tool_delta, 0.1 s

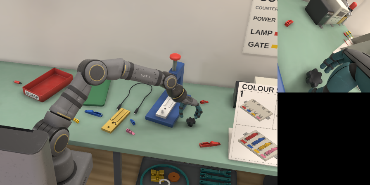R 222 956 1194, -1 100 2, 100 0 4, 46, tips 13 10 104, 18 68 105, 3 69 105. Base. Camera 1010, 1 58 82, 100 -1 0

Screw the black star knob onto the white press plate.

R499511504499498493501t500499500i500500500m500500500 B500500500
